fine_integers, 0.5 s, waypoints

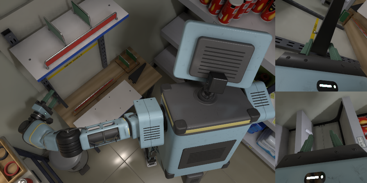R 498 -143 124, 99 -13 -7, 7 -1 100, 55. L 297 684 300, 81 -59 -6, -16 -11 -98, 53. Base. Camera -185 391 1417, 36 -12 -92, -17 -98 6
49776,-14323,12363,13249,11633,10829,5539,29745,68418,29956,-10536,16783,-17260,5297,0,0,0

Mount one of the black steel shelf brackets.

49797,-14317,12353,13248,11636,10824,5539,29697,68395,29549,-10461,16698,-17267,4300,3,9,-2
